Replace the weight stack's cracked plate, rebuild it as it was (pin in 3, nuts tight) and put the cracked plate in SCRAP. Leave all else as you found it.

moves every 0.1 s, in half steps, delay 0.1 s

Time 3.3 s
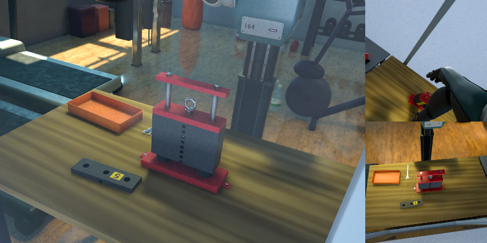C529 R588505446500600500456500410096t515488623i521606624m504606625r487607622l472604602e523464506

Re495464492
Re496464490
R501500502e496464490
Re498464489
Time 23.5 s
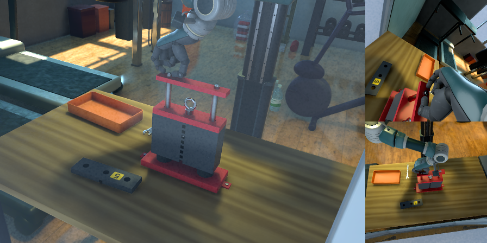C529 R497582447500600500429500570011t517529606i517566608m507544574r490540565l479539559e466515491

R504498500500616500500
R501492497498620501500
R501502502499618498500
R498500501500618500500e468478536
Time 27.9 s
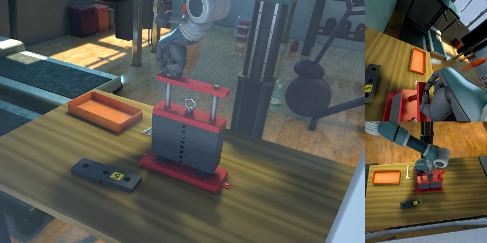C529 R497582447500600500432500573002t517534606i519558608m507545562r490542556l478541551e470500487

R499502503500378500500
R499502503500378500500
R501502502500380500500
R501504502500380500500e450488574
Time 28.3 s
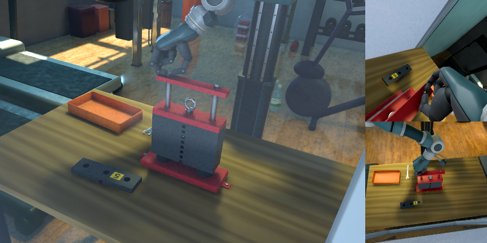C529 R496581447500600500400500493002t518534606i519558608m507545562r490543556l478541551e465492493

R503504501500380500500e435516600
R503504501499378498500
R504504502499378498500
R504502502499384498500
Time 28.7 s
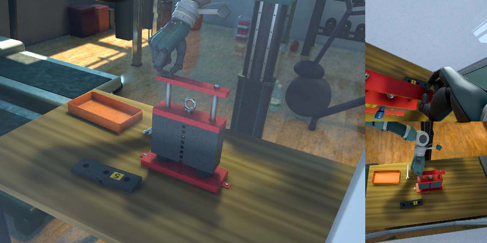C529 R496582447499600501441500419002t519534606i519558608m507545562r490543556l478541551e454492512

R507502503497424499500
R505502504497468499500
hold
hold
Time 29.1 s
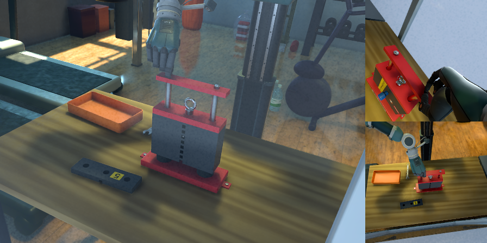C529 R496582447498600500494500400002t519534606i519558608m507545562r490543556l478541551e450489524

R506502506499504498500t499506498i500494497
R506502506501510497500t500502499i500497499e496518505
R506502506501526497500t500499500i501500500e492536505
R506502506499546498500t501498500i501501500e495548492
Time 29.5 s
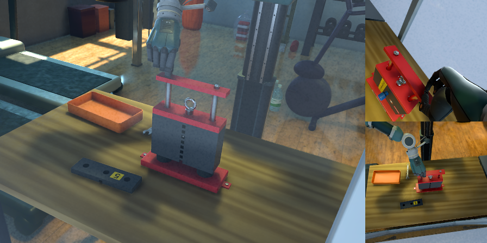C529 R496582447498600500491500400002t518534606i518558608m507545562r490543556l478541551e450490524

R506502506500576500500t500497501i500502500e507546458
R507502503500602500500t500497500i499502499e524536421
R506500501500616500500t500494501i499505499m500500501r500499501l500500501
R506498501498618501500t499497500i499506499m500499505r500498504l500499503e547520402
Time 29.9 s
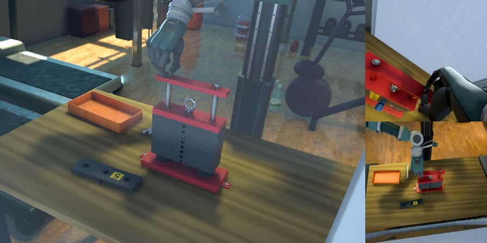C529 R496582447499600501443500418006t519532606i519561608m507545562r490543556l478541551e451499515

R506498501498618501500i499504500m500499506r500499503e551514409
R506498501498618501500t499500500m500500506r500499506l501498505
R507498503500620500500m499500506l500500503
R505500504500620500500i500499500m499500505r500500502l500500503
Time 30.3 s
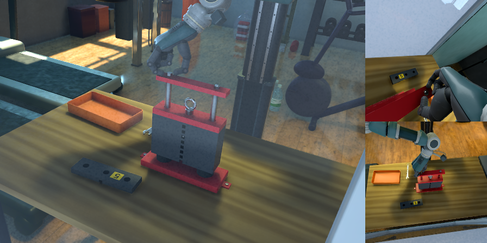C529 R496582447500600500401500490011t518529606i517566608m507544568r490541560l478540554e461504497

R503498501500618500500r500500502l500500502
R504498500500618500500m500500502r500500502
R506500499500618500500
R504500500500616500500r500500502l501500501e513442480
